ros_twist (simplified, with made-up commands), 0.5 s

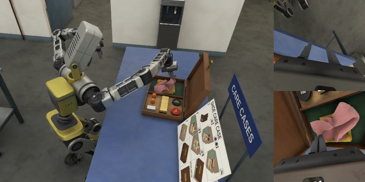R 643 -250 118, 22 -28 -94, -58 74 -35, 3. L 364 245 163, 16 -11 -98, 57 82 0, 50. Base. Camera -337 -977 1037, 50 56 -66, 77 -64 3

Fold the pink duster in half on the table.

right_twist: {linear: {x: -0.002, y: 0.003, z: 0.004}, angular: {x: 0.00, y: 0.00, z: -0.01}}
right_gripper: {position: 0.000}
left_twist: {linear: {x: 0.000, y: 0.000, z: 0.000}, angular: {x: 0.00, y: 0.00, z: 0.00}}
left_gripper: {position: 0.050}
cmd_vel: {linear: {x: 0.000, y: 0.000}, angular: {z: 0.000}}
